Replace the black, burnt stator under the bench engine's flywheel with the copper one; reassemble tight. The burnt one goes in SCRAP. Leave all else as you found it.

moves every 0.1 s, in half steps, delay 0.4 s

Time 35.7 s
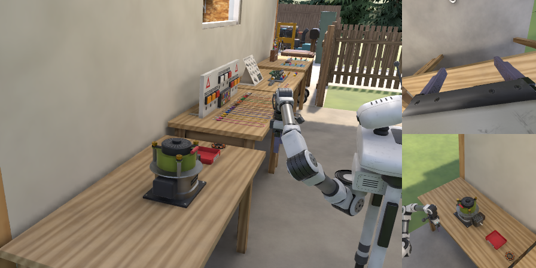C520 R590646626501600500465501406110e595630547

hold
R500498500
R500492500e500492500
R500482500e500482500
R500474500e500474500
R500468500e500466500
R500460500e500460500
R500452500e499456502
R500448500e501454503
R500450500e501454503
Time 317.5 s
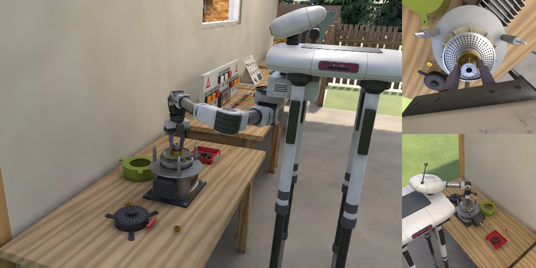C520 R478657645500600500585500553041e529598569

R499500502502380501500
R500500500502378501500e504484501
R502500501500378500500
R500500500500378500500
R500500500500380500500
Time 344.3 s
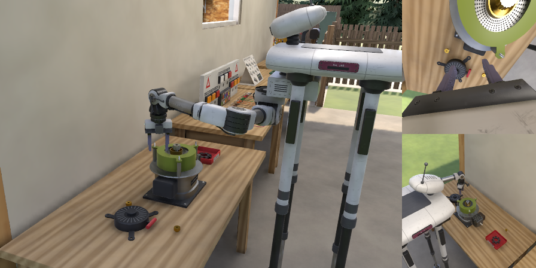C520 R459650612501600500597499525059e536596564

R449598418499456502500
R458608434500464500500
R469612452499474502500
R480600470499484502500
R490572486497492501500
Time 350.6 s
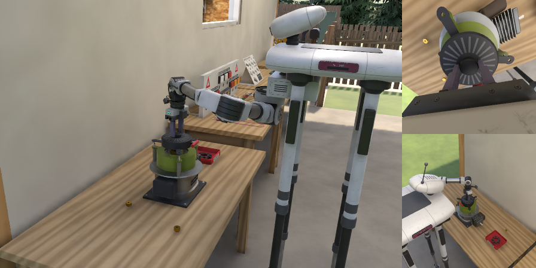C520 R478642645500600500560500580041e530587570

R500506500
R500512500
R500516500
R500512500
R502506501
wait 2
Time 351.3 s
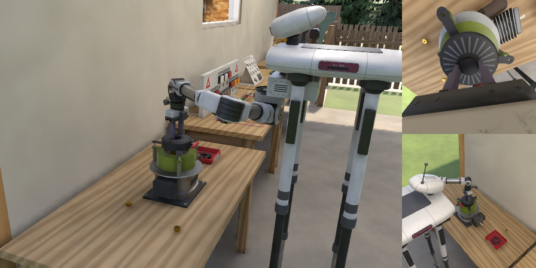C520 R478644645500600500560500580041e530587570

hold
R500508500
R500518500
R500520500
R500514500
R500506500501498498500
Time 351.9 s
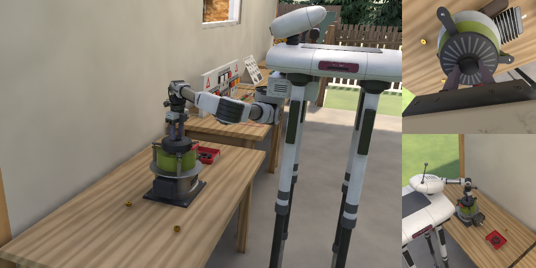C520 R478646645500600500560500580041e530588570

hold
hold
R500506500500500500515
hold
hold
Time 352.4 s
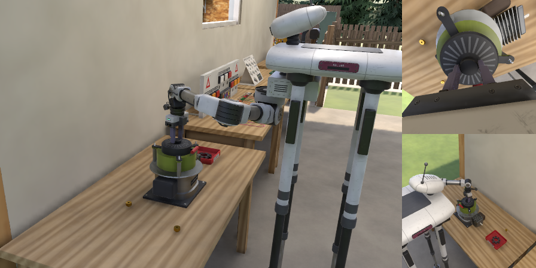C520 R478649645500600500559500580041e530590570

hold
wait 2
R500496500
R500480500
R499464496
R502454473
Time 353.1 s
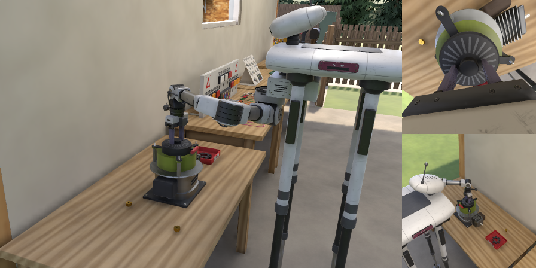C520 R478650645500600500559500580056e530590570

R505452445500500500484
R508464410
R510484384
R512504371
R510518371
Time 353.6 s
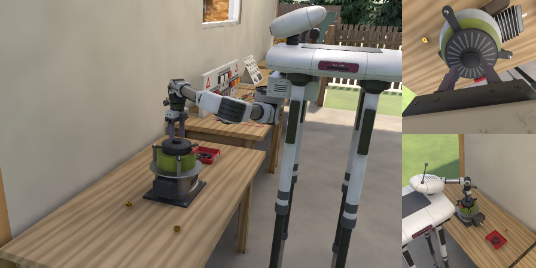C520 R478642642500600500559500580056e532588569

R509530375498500499500
R510540377
R509552381
R509564387
R509576396
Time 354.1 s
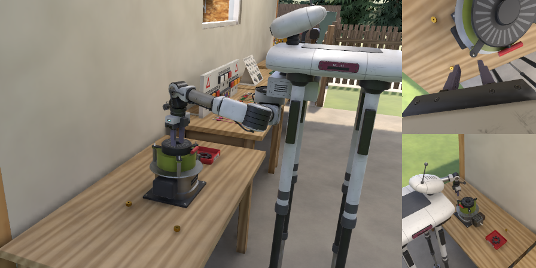C520 R480641611500600501559500580040e553591558

R506586403
R505596413
R505604426
R505614441
R502618454
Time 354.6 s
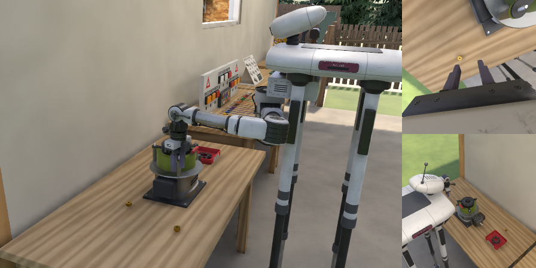C520 R483658581500600501560500580040e569601553

R502612469e505562504
R502598482500498500500
R501570492
R499542496
R498522499
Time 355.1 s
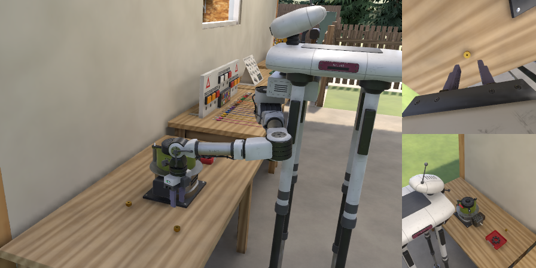C520 R484688564500600500560500580040e574615552

R500512500
R500508500
R501508498
R500508500
R500508500
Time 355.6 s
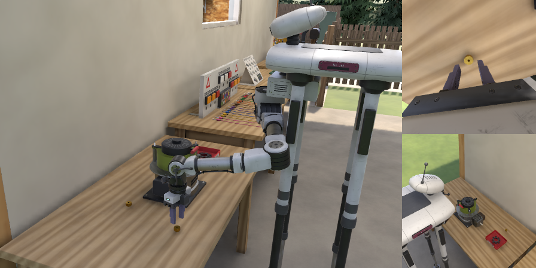C520 R484702563501600500559499581040e573624553

hold
hold
hold
R500500500
hold
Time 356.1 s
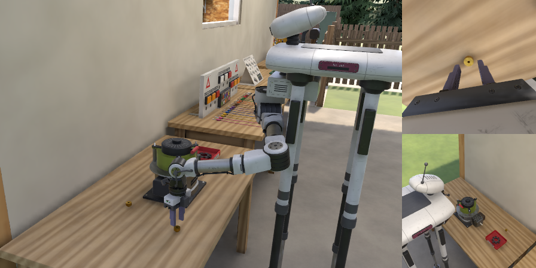C520 R484704563500600500559499581040e573625553

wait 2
R498512499
R498522499
R500532500
R500534500
R500528500499500502500
R501518498
R500510500
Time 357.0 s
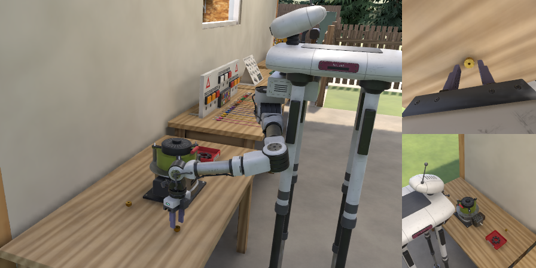C520 R484707563500600500559499581040e573626554

hold
hold
R500500500500500500472
hold
hold
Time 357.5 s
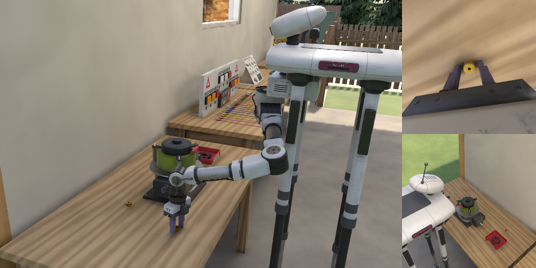C520 R484712563500600500559500581040e572629554

hold
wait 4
R500484500
R500464500
R501432503500496500500
R501404509500488500500e509458492
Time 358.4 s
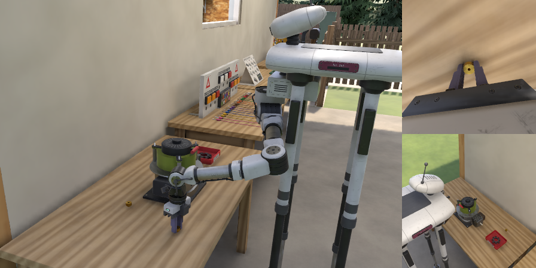C520 R484712563500600500559500581023e572629554

R500388527500466500500e506458494
R500386546501440498500e497456495
R499390561501418498500
R498396571502406501500
R497404575502398501500
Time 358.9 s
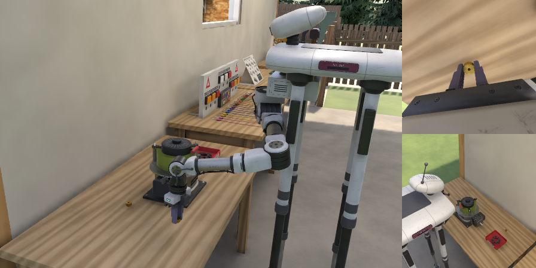C520 R484699563499600500556500583023e574623553

R498410577502392501500
R498416579503390499500
R497422581503390499500
R498428579500390500500
R498434579500390500500e460452512
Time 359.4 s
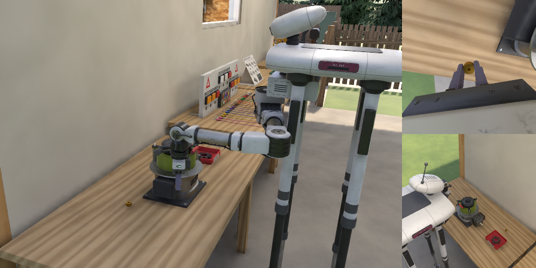C520 R484670579499600500486500599023e572611552

R498442579502390501500e460456514
R496452578502390501500
R496474572502398501500
R497496562502410501500
R500512540502442501500
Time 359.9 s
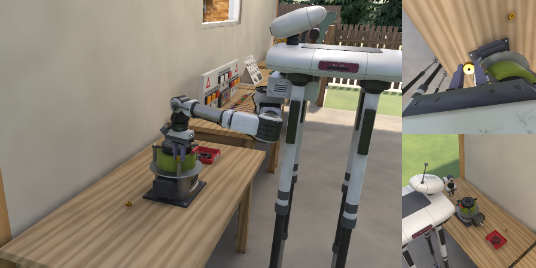C520 R483650600500600499409500541023e562598555

R501520517500476500500
R499516502500494500500
hold
hold
R500500500
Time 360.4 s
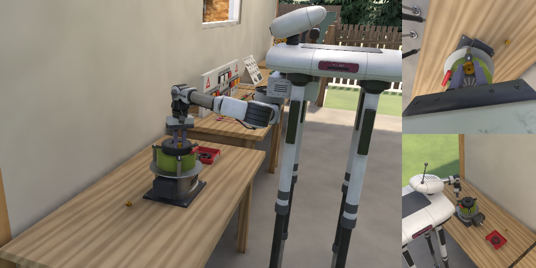C520 R483644617500600500407500462023e553588559

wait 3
R501516498
R501532496
R501536498
R501532498
R500524500
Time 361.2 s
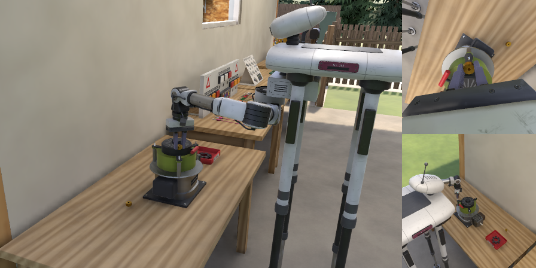C520 R482647617500600500408500460023e553589559

R500518500
R500510500
hold
hold
hold
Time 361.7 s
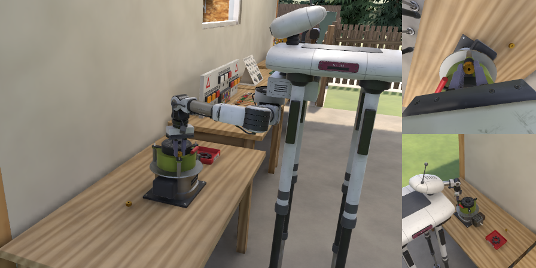C520 R483655617500600500408500460023e553592558

R500508500
R500514500500504500500
R500512500500532500500e499518497
R501506498500564500500e499522497
R500506500500592500500
R500506500498608499500
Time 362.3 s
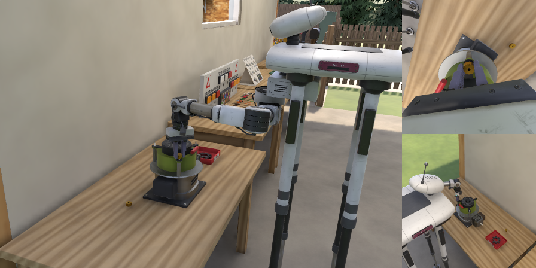C520 R483657617500600500408500460023e553593558

R500506500498616499500
R500506500498616499500
R500506500498616499500
R500506500498616499500
R500506500498616499500e496522499
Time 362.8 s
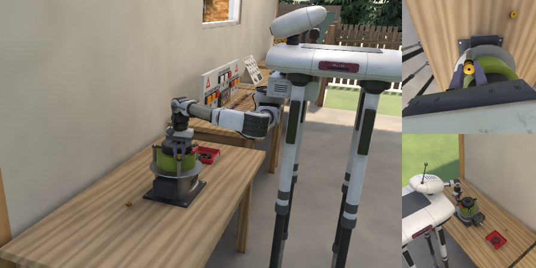C520 R482657617500600500404500529023e552597557

R500506500498616499500
R500506500498618499500
R502506501498618499500
R502506501497616501500
R502506501497616501500
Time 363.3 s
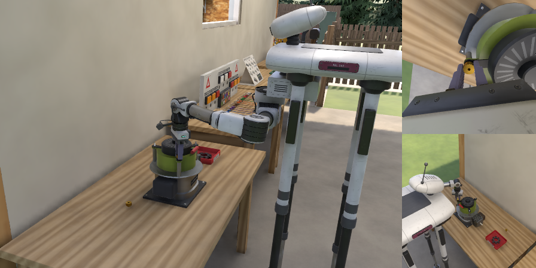C520 R482657617500600501477499597023e552601557

R502506501497616501500
R503506499498616499500
R503506499498618499500e501516498
R503506499497618501500
R503506499496616501500
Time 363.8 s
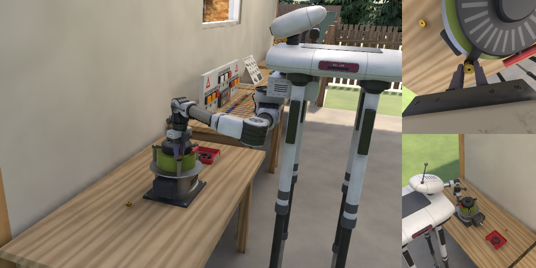C520 R482658617500600501573499568023e551604557

R503504499496616501500
R503504499498616499500e500512500
R503504497498616499500
R501504496498616499500
R501504496498618499500
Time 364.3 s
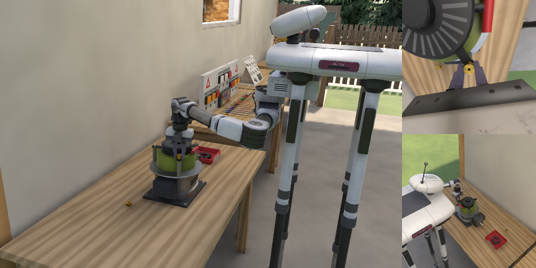C520 R483658617500600500596500471023e551607557

R501504496498618499500
R501504496496614501500
R501504496497602501500
R501504496498584499510e500510500
R501504496498550499500
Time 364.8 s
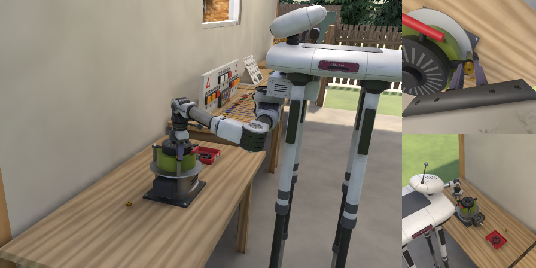C520 R483658617500600501522501402023e551609557

R501504496497520501500
hold
R500502500498494499500
R499500502500466500500
R499500502500432500500
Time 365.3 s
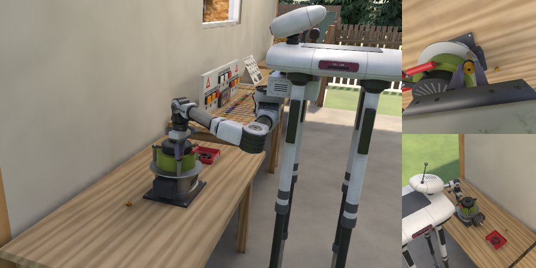C520 R483658617500600501454501411031e551611557

R500500500500404500500
R500500500502388501500
R500498500502380501500e501500498
R500498500502378501500
R500500500500378500500
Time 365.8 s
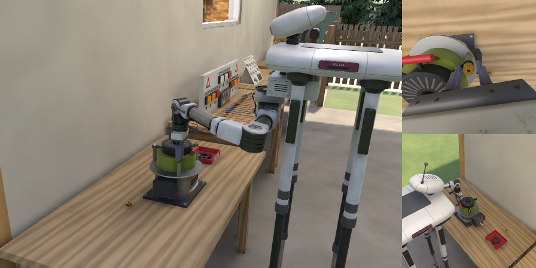C520 R483658617500600500485500401033e551610557

R500500500500378500500
R500500500502378501500
R498500499502378501500
R500500500500378500500e500492500
R499500502500378500500
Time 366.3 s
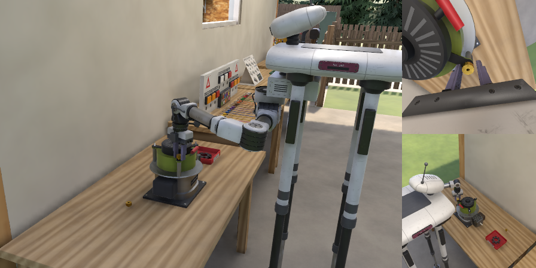C520 R483658617500600500581500441033e551609557

R500500500502378501500
R500498500501380503500
R500498500499380502500e503492499
R500500500500378500500
R500500500502378501500
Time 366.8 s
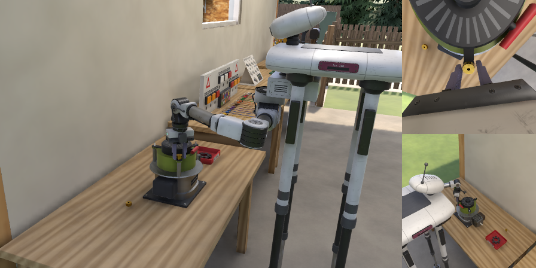C520 R483658617500600500589500546033e551606557

R500500500502378501500
R500500500502378501500
R500500500500378500500
R500500500500378500500e499488502
R499500502500378500500
